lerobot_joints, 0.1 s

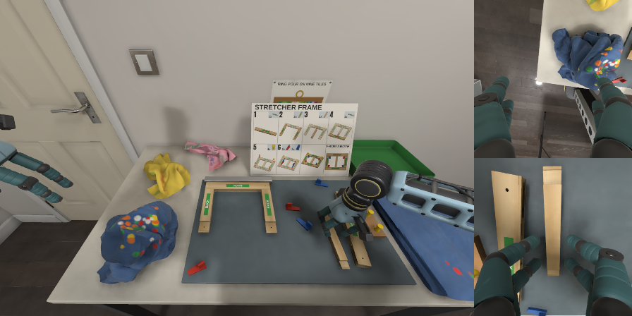R joints 64 90 -78 129 81 -79 -42, 347 -342 848, 0 0 -100, 15 99 0, 33, tips 18 -25 131, 19 25 131, -19 24 131, -19 -25 131. L joints 118 77 -91 107 -76 113 -58, 399 372 1083, 0 0 -100, 0 -100 0, 112, tips 19 66 131, 19 -66 131, -19 -66 131, -19 66 131. Torso joints 650. Base. Camera 135 -12 1358, 74 -11 -66, -14 -99 0
{"right_j1.pos": 63.7, "right_j2.pos": 90.0, "right_j3.pos": -77.9, "right_j4.pos": 128.8, "right_j5.pos": 80.8, "right_j6.pos": -79.0, "right_j7.pos": -41.6, "right_grip.pos": 30, "right_thumb_x.pos": 18.4, "right_thumb_y.pos": -24.6, "right_thumb_z.pos": 130.9, "right_index_x.pos": 18.6, "right_index_y.pos": 24.6, "right_index_z.pos": 130.9, "right_middle_x.pos": -18.6, "right_middle_y.pos": 24.4, "right_middle_z.pos": 130.8, "right_ring_x.pos": -18.6, "right_ring_y.pos": -25.1, "right_ring_z.pos": 130.9, "left_j1.pos": 117.6, "left_j2.pos": 77.2, "left_j3.pos": -90.9, "left_j4.pos": 106.7, "left_j5.pos": -75.9, "left_j6.pos": 113.0, "left_j7.pos": -57.6, "left_grip.pos": 100, "left_thumb_x.pos": 18.6, "left_thumb_y.pos": 66.1, "left_thumb_z.pos": 131.0, "left_index_x.pos": 18.6, "left_index_y.pos": -66.1, "left_index_z.pos": 131.0, "left_middle_x.pos": -18.6, "left_middle_y.pos": -66.1, "left_middle_z.pos": 131.0, "left_ring_x.pos": -18.6, "left_ring_y.pos": 66.1, "left_ring_z.pos": 131.0, "t1.pos": 649.8, "forward.pos": 0.0, "left.pos": 0.0, "turn_left.pos": 0.0}

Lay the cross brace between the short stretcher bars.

{"right_j1.pos": 61.7, "right_j2.pos": 89.1, "right_j3.pos": -79.4, "right_j4.pos": 127.8, "right_j5.pos": 78.3, "right_j6.pos": -76.3, "right_j7.pos": -41.2, "right_grip.pos": 30, "right_thumb_x.pos": 18.4, "right_thumb_y.pos": -24.8, "right_thumb_z.pos": 131.0, "right_index_x.pos": 18.6, "right_index_y.pos": 25.0, "right_index_z.pos": 131.0, "right_middle_x.pos": -18.6, "right_middle_y.pos": 24.8, "right_middle_z.pos": 130.9, "right_ring_x.pos": -18.6, "right_ring_y.pos": -25.4, "right_ring_z.pos": 130.7, "left_j1.pos": 117.6, "left_j2.pos": 77.2, "left_j3.pos": -90.9, "left_j4.pos": 106.7, "left_j5.pos": -75.9, "left_j6.pos": 113.0, "left_j7.pos": -57.6, "left_grip.pos": 100, "left_thumb_x.pos": 18.6, "left_thumb_y.pos": 66.1, "left_thumb_z.pos": 131.0, "left_index_x.pos": 18.6, "left_index_y.pos": -66.1, "left_index_z.pos": 131.0, "left_middle_x.pos": -18.6, "left_middle_y.pos": -66.1, "left_middle_z.pos": 131.0, "left_ring_x.pos": -18.6, "left_ring_y.pos": 66.1, "left_ring_z.pos": 131.0, "t1.pos": 649.8, "forward.pos": 0.0, "left.pos": 0.0, "turn_left.pos": 0.0}
